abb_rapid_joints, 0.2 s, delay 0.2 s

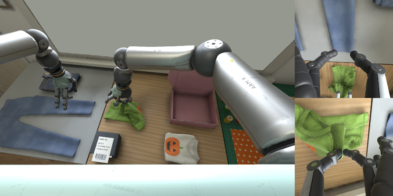R joints 82 -5 -104 72 -64 -3 86, 507 143 116, 3 19 -98, 16 97 19, 0, tips 0 -12 143, 23 78 145, 0 5 143, -23 77 145. L joints 92 52 -111 80 -74 5 -74, 545 414 142, -6 1 -100, 98 -20 -6, 28, tips 0 23 145, 23 -100 131, 0 -22 147, -23 -102 129. Torso joints 795. Base. Head 0 57. Camera 126 3 748, 54 0 -84, 0 -100 0
T_ROB_R: MoveAbsJ [82.2,-4.6,-103.5,72.1,-64.3,-3.2,86.0], vmax, fine, tool0;
T_ROB_R: g_MoveTo 0.0;
T_ROB_R: Set_thumb [0.0,-12.0,143.3];
T_ROB_R: Set_index [23.0,78.1,145.1];
T_ROB_R: Set_middle [0.0,4.9,143.0];
T_ROB_R: Set_ring [-23.0,77.4,145.0];
T_ROB_L: MoveAbsJ [91.6,52.3,-111.2,80.2,-73.9,5.1,-73.6], vmax, fine, tool0;
T_ROB_L: g_MoveTo 27.8;
T_ROB_L: Set_thumb [0.0,23.5,144.9];
T_ROB_L: Set_index [23.0,-100.4,131.1];
T_ROB_L: Set_middle [0.0,-22.0,146.6];
T_ROB_L: Set_ring [-23.0,-102.2,129.2];
Set_torso [795.3];
Set_base [0.0,0.0,0.0];
Set_head [-0.1,57.2];

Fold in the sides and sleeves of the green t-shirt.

T_ROB_R: MoveAbsJ [79.7,-9.8,-104.9,63.6,-62.1,-2.3,83.2], vmax, fine, tool0;
T_ROB_R: Set_thumb [0.0,1.6,137.0];
T_ROB_R: Set_index [23.0,78.0,144.9];
T_ROB_R: Set_middle [0.0,-11.4,134.7];
T_ROB_R: Set_ring [-23.0,78.0,145.1];
T_ROB_L: MoveAbsJ [91.8,52.6,-111.4,78.9,-73.9,5.4,-75.1], vmax, fine, tool0;
T_ROB_L: g_MoveTo 27.9;
T_ROB_L: Set_thumb [0.0,23.6,144.8];
T_ROB_L: Set_index [23.0,-102.8,128.9];
T_ROB_L: Set_middle [0.0,-21.5,146.5];
T_ROB_L: Set_ring [-23.0,-102.5,129.0];
Set_base [0.1,0.0,0.0];
